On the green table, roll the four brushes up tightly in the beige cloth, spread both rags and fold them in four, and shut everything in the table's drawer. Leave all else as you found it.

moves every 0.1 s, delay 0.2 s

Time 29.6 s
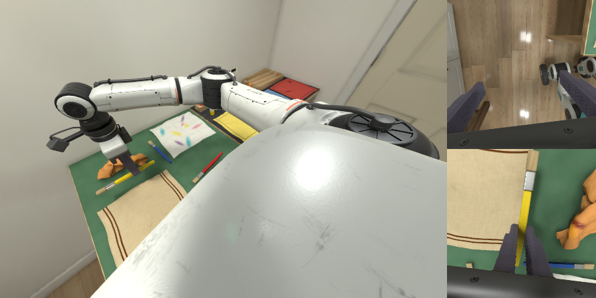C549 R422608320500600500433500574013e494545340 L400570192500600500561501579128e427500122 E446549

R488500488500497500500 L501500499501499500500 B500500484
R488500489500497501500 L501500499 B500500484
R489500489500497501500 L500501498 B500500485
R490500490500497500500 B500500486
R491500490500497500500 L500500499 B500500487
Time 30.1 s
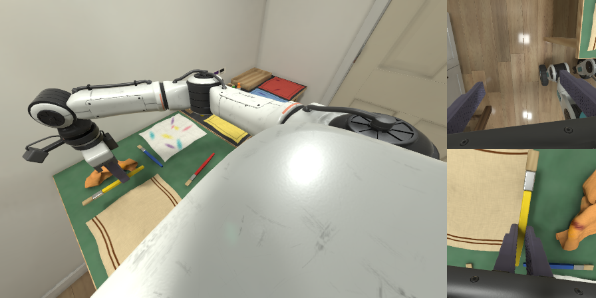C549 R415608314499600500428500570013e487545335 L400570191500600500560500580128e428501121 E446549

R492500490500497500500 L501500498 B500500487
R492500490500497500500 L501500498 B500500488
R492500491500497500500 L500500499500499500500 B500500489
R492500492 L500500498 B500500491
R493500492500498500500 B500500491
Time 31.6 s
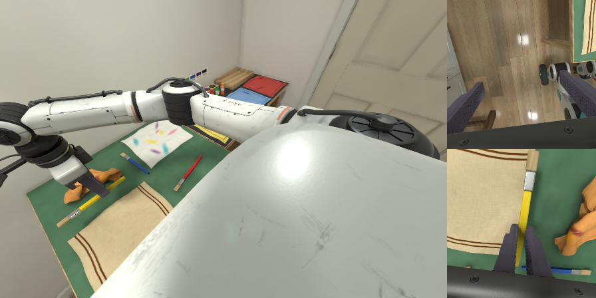C549 R405608302500600500421500561013e477544324 L401570189500600500559500581128e429504119 E446549

R499500498500499500500
hold
L501500500
hold
hold
E501500
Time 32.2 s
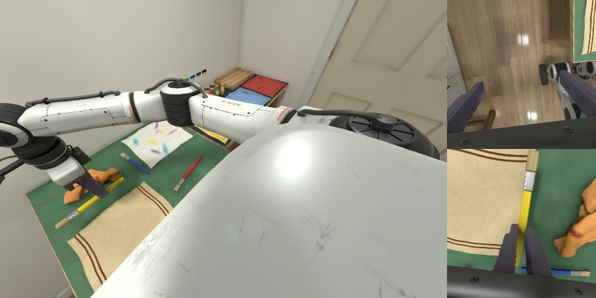C549 R405608302500600500420500560013e477544324 L401570188500600500558500581128e430504118 E446549

E512502
E537504
E570508
E600512
E620514
E626515
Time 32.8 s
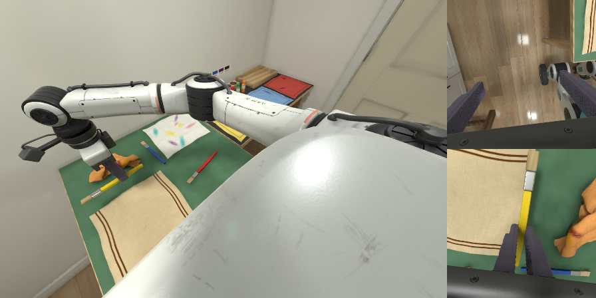C550 R425608323500600500438500578013e501544327 L393570214500600500577500564128e404503140 E460550

E615514
E590511
E555506
hold
hold
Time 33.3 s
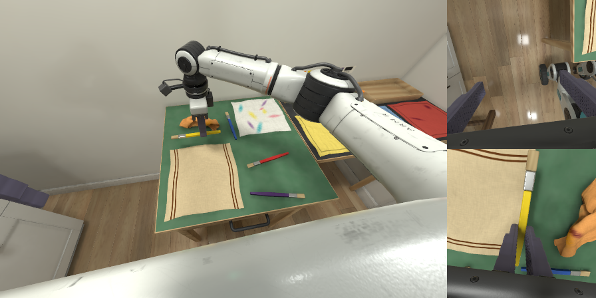C554 R487607349500600500490500599013e552543312 L401569275500600500599500513128e369502206 E492554

hold
hold
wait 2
R502510483
R504521467
R506524465
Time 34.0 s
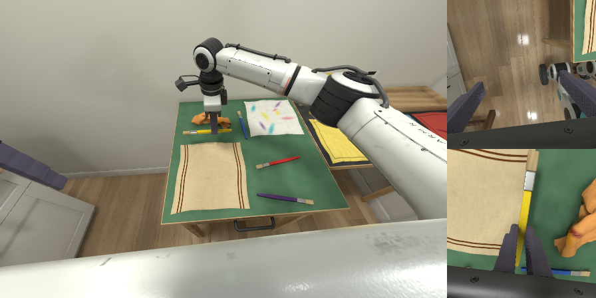C554 R491607349500600500493500600013e557544310 L402569278500600500600500509128e369502211 E494554

R504521470
R503519477
R502517484
R501515490
R500513495
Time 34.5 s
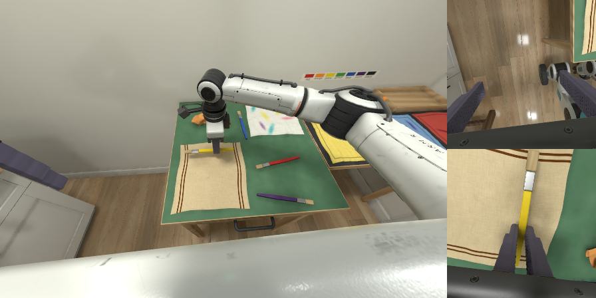C554 R493619333500600501493499600013e564552308 L402569278500600500600500509128e369502211 E494554

R500511497
R500510498
R500508499
R500505500
R500503501
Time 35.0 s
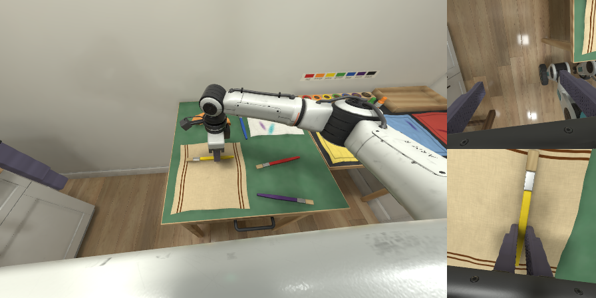C554 R493626330500600500493500600013e565555307 L402569278500600500600500509128e369502211 E494554

R500503500
hold
R500500500
hold
hold
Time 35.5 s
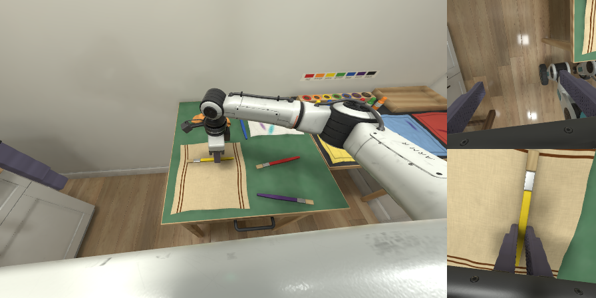C554 R493627330500600500493500600013e565556307 L402569278500600500600500509128e369502211 E494554

R500500500500500500515
hold
hold
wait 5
R500488500
R501476500e502486504
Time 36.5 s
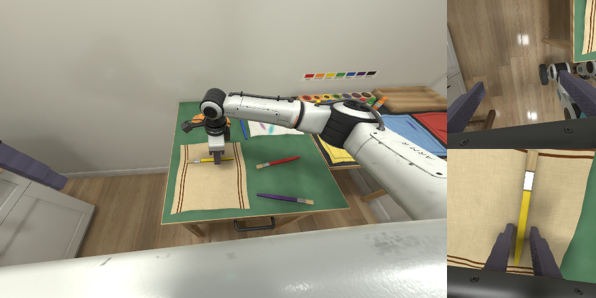C554 R493627330500600500493500600028e565556307 L402569278500600500600500509128e369502211 E494554

R502475500e502485504
R503480498
R508485495499501500500
R515488490499503500500
R524490484500503500500
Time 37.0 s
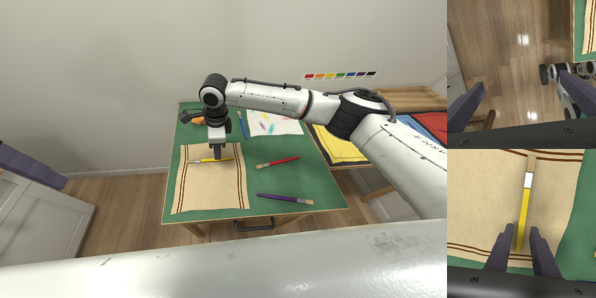C554 R495616329500600500494500600028e567550308 L402569278500600500600500509128e369502211 E494554

R533491478500503499500
R539493473500503499500
R541494471499503500500
R540496471499503500500
R537498473499503499500
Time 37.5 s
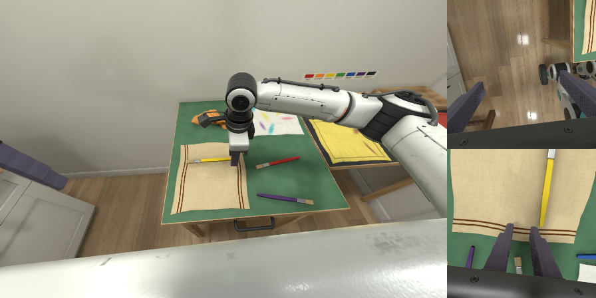C554 R513611317499600501500499600028e587550304 L402569278500600500600500509128e369502211 E494554

R532500475499504499500e532496484
R529502477499504500500
R528505479499504500500
R527507479499504499500
R525508479499503499500
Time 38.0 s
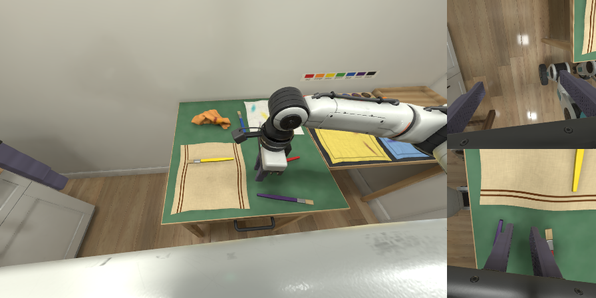C554 R531612303499600501507500600028e606549293 L402569278500600500600500509128e369502211 E494554

R524510480499503500500
R524512481500504500500
R522513481500504500500
R513508488
hold
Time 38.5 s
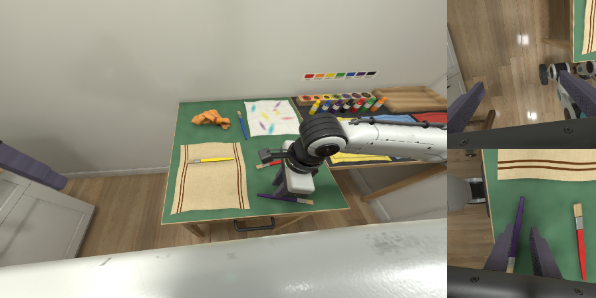C554 R544617292500600500514500599028e619549280 L402569278500600500600500509128e369502211 E494554

hold
hold
R500510501
R500520502
R500520502
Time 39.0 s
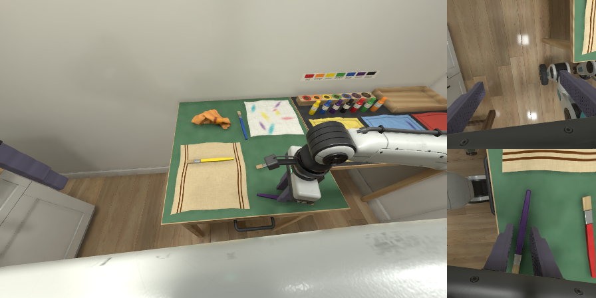C554 R545620291500600500514500599028e619550279 L402569278500600500600500509128e369502211 E494554

R500515501
R500511500
R500508500
R500505501
R500503500
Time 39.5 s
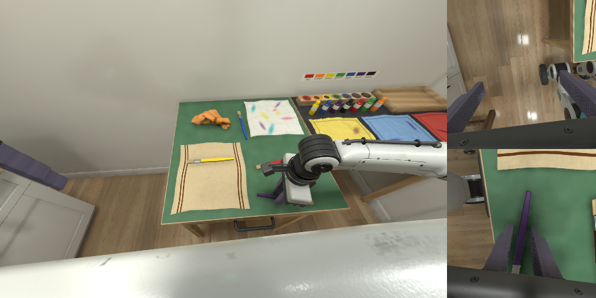C554 R545628292500600500514500599028e619553278 L402569278500600500600500509128e369502211 E494554

hold
hold
hold
R500500500500501500496
hold
hold
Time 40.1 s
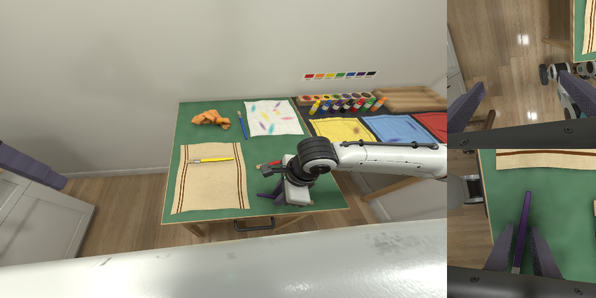C554 R545629292500600500514500599028e619553278 L402569278500600500600500509128e369502211 E494554

hold
R500500500500499500496
hold
R500500500500500500496
hold
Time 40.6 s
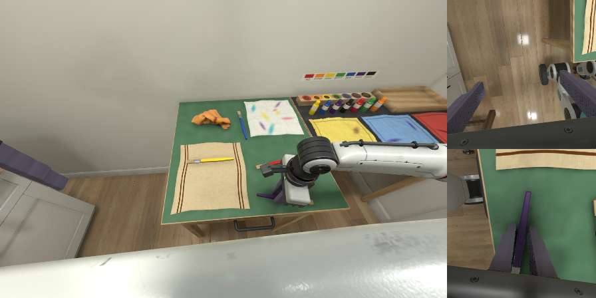C554 R545629292500600500514500599020e619554278 L402569278500600500600500509128e369502211 E494554

R500500500500500500496
hold
R500500500500500500496
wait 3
R500490501
R499480501
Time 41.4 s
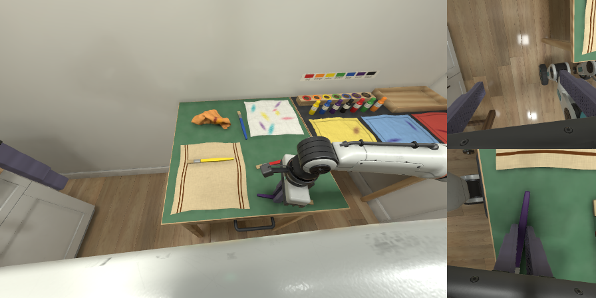C554 R545629292500600500515500599013e619554278 L402569278500600500600500509128e369502211 E494554

R497478502
R495481504
R490485506500499500500
R486488509500497499500
R478489513500496500500e477497524
